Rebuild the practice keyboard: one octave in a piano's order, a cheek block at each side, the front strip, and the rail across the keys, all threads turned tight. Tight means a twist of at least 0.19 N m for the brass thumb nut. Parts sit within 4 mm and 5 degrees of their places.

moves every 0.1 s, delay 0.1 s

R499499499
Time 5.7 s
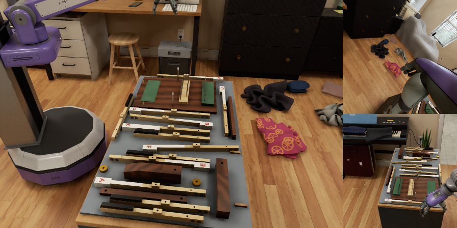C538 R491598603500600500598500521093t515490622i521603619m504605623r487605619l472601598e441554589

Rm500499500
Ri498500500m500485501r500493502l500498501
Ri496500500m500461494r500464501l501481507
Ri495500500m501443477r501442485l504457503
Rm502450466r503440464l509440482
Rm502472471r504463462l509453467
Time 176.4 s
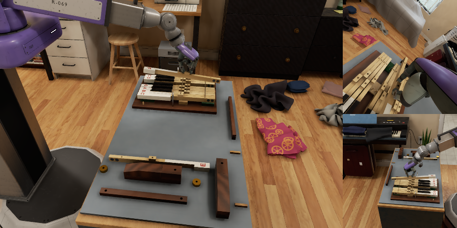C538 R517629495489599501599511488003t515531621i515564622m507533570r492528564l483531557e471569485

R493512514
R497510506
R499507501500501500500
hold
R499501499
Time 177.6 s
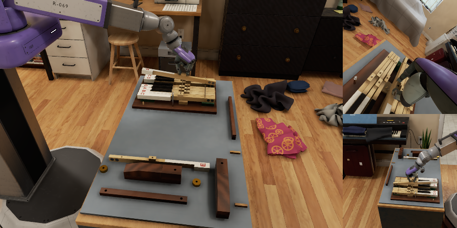C538 R514635501488599501598512487003t515531621i515564622m507533570r492528564l483531557e470574492

hold
hold
R500500499
R499501499501500499500
R499502499
R499503499
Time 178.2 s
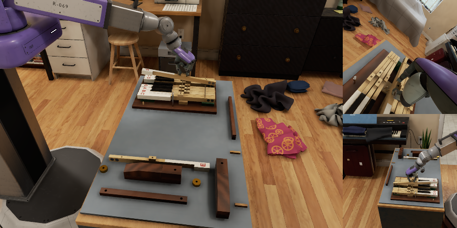C538 R514636500488599502599512487003t515531621i515564622m507533570r492528564l483531557e469574491

R499504499
R499504499500500499500
R499504499500500498500
R498504500500500496500
R497504500499500495500
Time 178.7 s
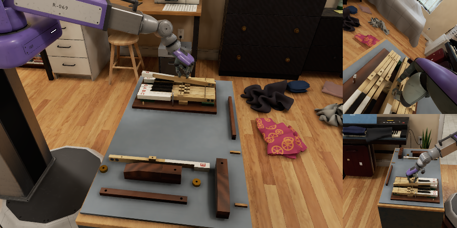C538 R514638500490600502599510487003t515531621i515564622m507533570r492528564l483531557e468577491

R497505499499500495500
R497505499500500494500
R497504500500500494500
R497504500499500496500
R499505500
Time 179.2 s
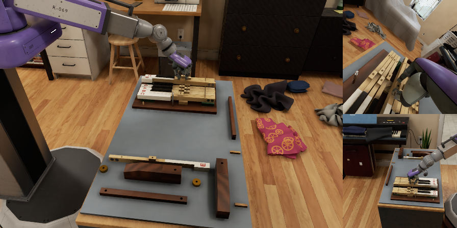C538 R513641500500600501599500487003t515531621i515564622m507533570r492528564l483531557e463581492

R500505500500500499500
R500504499
R499504499t503518493
R499505499
R499505499
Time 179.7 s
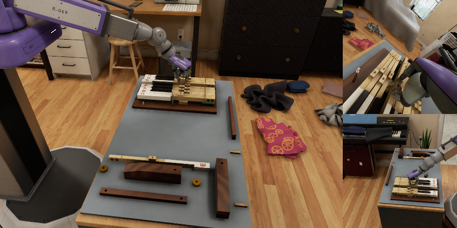C538 R513644500501600500599499487003t515531621i515564622m507533570r492528564l483531557e462584492

R499505499
R500504500
R500504500
R499503500
R499501499
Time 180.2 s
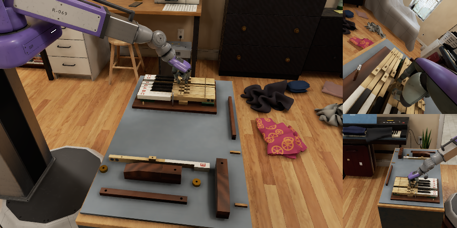C538 R513647500501600500599499487003t516531621i515564622m507533570r492528564l483531557e463586492

hold
hold
Rt501509497i502489498r500500499l501500500
Rt499500500i500501500r500500499l500500499
Rt500499500r499500500l500500501
Rr499500500l500500501
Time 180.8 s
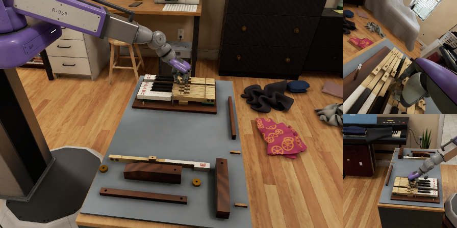C538 R513647500501600500599499487005t515529622i516565623m507533570r492528564l483531556e463587492

Ri500501500r500500501
Rt500499500r501500500
Rt500495500i499505500m500500501
Rt500494500i499506500m500502505r500500503l500500506
Rt500494500i500504500m500501510r499502509l500500509
Ri500501500m500500509l499500505
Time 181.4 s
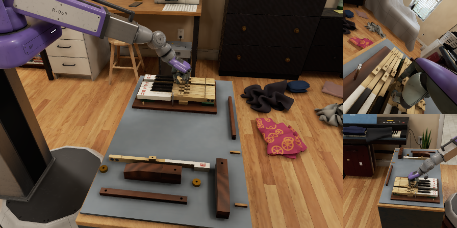C538 R513647500501600500599499487011t515525621i515570623m507533572r493528566l483531558e463587492

Rm499501509r499501505l500501507
Rt500500501m499502507r499501503l500501506
R500497500t500501501m500501503r500501503l500501502
R500493500m500501503r500501502l500501502
R500487499t500502500m500501502l500501502
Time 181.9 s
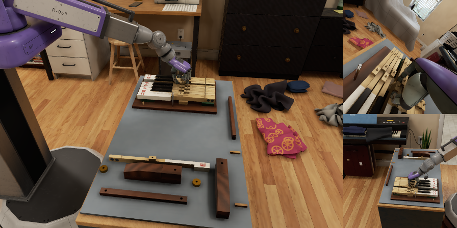C538 R513647500501600500599499487016t515522622i515571623m506535585r491531577l482532568e463586492

R500480497500501500500l500500503
R502477490500505500500l500500502
R505477480500510500500
R508481466500517500500
R511488452500524500500
